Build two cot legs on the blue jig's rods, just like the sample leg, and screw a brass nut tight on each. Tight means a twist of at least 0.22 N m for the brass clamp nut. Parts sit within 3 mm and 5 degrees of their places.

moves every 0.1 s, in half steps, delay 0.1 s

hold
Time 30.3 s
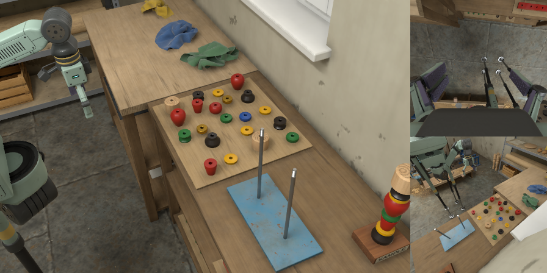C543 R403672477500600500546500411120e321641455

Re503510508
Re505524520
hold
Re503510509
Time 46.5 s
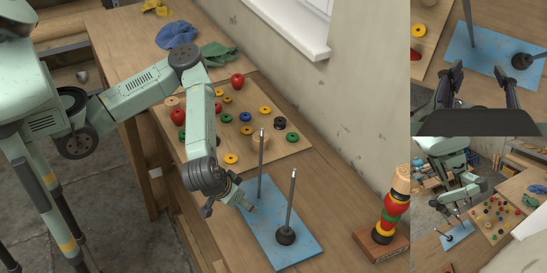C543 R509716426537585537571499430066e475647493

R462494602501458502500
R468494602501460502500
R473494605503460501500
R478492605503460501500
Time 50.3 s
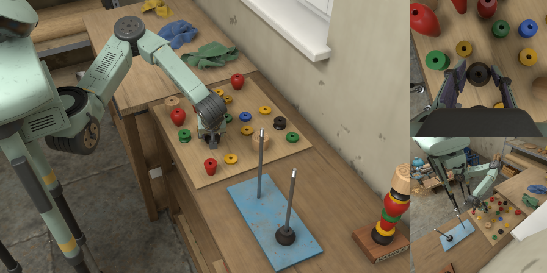C543 R492724499498585552600500503052e433650531

R522410460500522500500e505462483
R530416445500532500500
R533422438503536501500
R536422432502538499500
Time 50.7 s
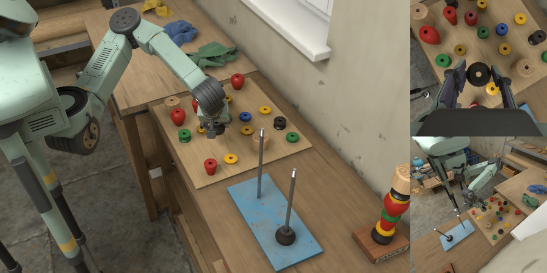C543 R497706490508585551599500484052e434641528

R536426432500538500500
R536424434500538500500
R534424435500536500500
R534424433500538500500
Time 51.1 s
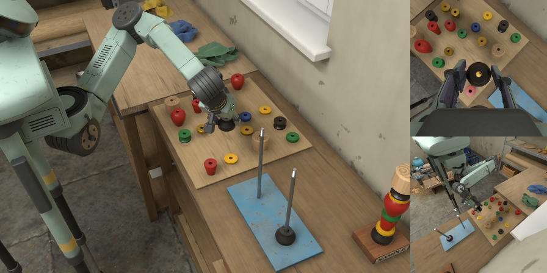C543 R506687474524585547589500455052e441633520

R534426435500538500500
R535426437499538498500
R533426436499536498500
R534426433500538500500e527488469
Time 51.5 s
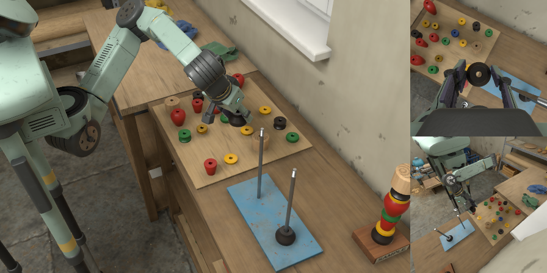C543 R514670460536585538573500431052e445628514

R534430435500538500500e529490469
R536432432499538498500e529490467
R534438433499536498500e539504467
R531448438500534500500e548520468
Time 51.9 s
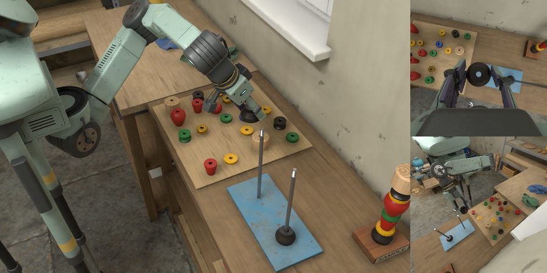C543 R520657447544585528554500416052e450626508

R526464453500526500500e536516477
R517482471499516498500
R507490485499508498500
hold
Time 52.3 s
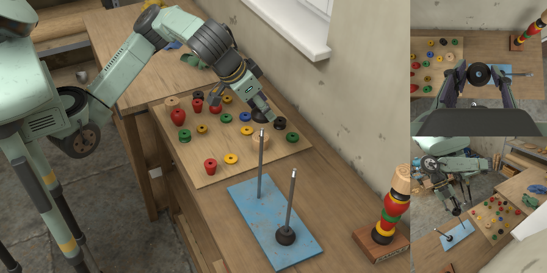C543 R525651438548585520539500408052e458628503

hold
hold
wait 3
R500518500
R502534499
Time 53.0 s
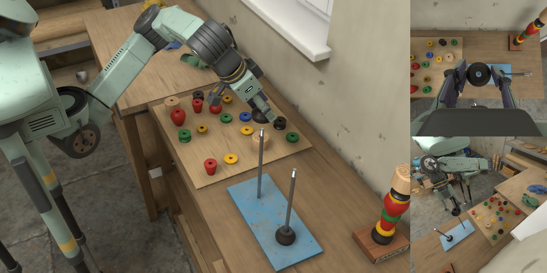C543 R525652438548585520539500408052e458629503

R502542499
R500542500
R500534500
R500520500
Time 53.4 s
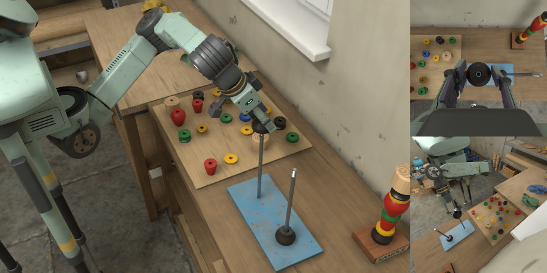C543 R526660438548585520539500408052e459632505

R500510500
hold
hold
hold
R500512500
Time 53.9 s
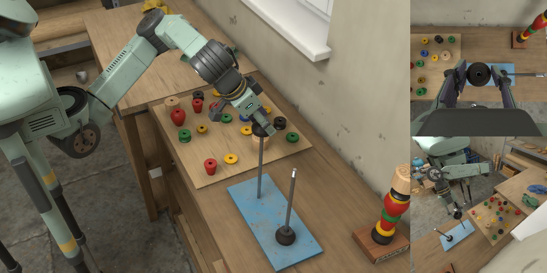C543 R526662438548585520539500408052e459633505

R500532500
R500560500
R500582500
R500594500e512544517
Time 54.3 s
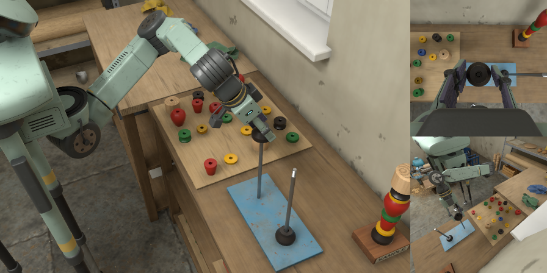C543 R526668438548585520539500408052e460635506

R498598501e513548514
R500602500500502500500e511546513
R500598500e510542511
R500600500e512544509
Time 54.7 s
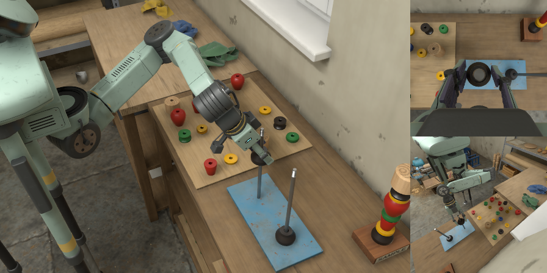C543 R526690438548585520538500408052e462645509

R500600500e513546506
R498600501e512548504
R498598501
R500584500
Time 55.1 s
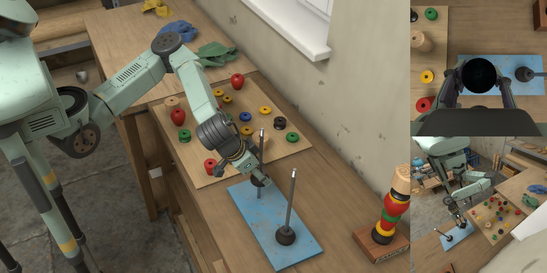C543 R526712438548585520538500408052e465655511

R500568500
R500546500
R498526501
R498512501
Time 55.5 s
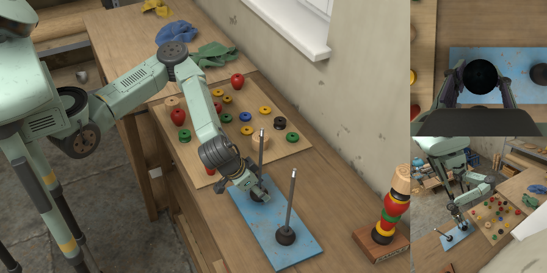C543 R526727438549585520538500408052e467661511

hold
hold
R500500500500500500514
hold
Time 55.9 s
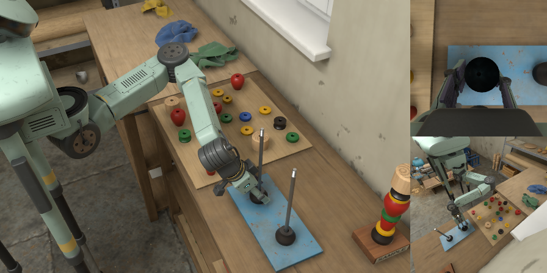C543 R525728438548585520538500408052e467662511

hold
hold
hold
hold
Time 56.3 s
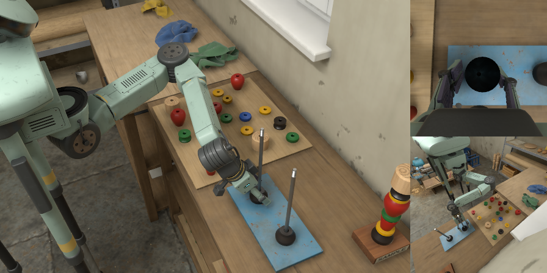C543 R525728438548585520538500408066e467662511

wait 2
R488488496
R473476490
R456458488
R445450494500500500490e489474504
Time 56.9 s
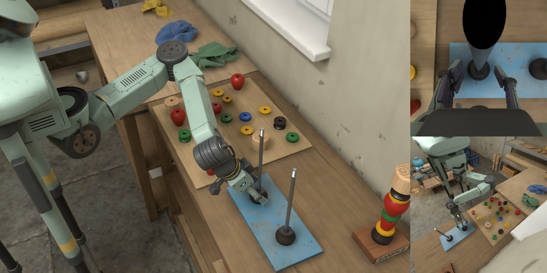C543 R521725437549585520538500407066e467660511

R445458525e465484533
R450472564e436492560
R453480591
R454484599
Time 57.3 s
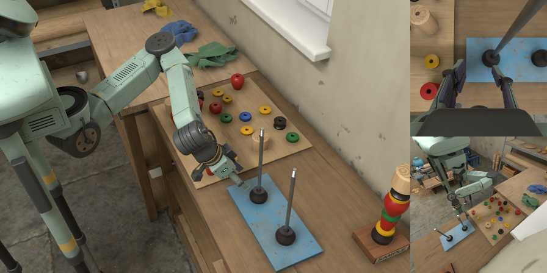C543 R510716445549585519538500407056e459657517

R453484603
R455486602e373510566
R465496593
R480508577
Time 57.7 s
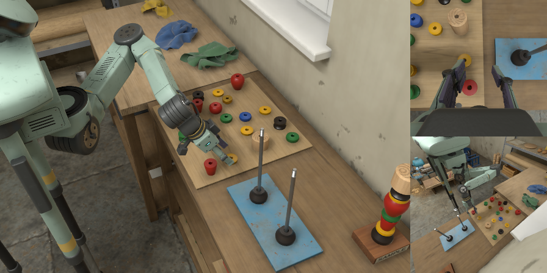C543 R499713468549585519538499407056e427658536

R498522549
R509528525
R510520509
hold
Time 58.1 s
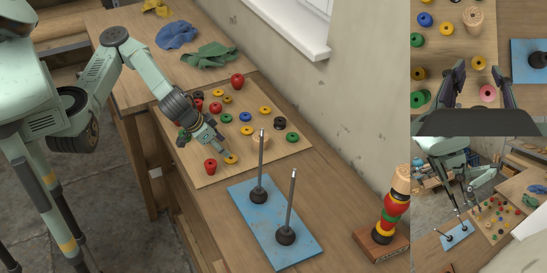C543 R499718475549585520538500407056e419661538

hold
hold
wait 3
R508514504
R517528505
